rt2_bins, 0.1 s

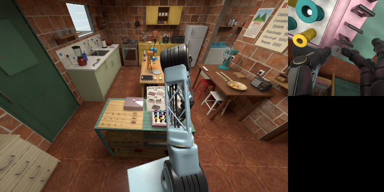R 478 -313 940, 2 0 -100, 10 -99 1, 23, tips 0 -23 175, 30 95 176, 0 22 177, -30 95 176. Base. Head -15 41. Camera 22 181 1766, 73 -20 -65, -27 -96 0

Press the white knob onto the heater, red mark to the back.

0 128 128 126 128 128 128 242 128 128 128 128 128 128 128 128 128 128 128 128 128 128 128 128 128
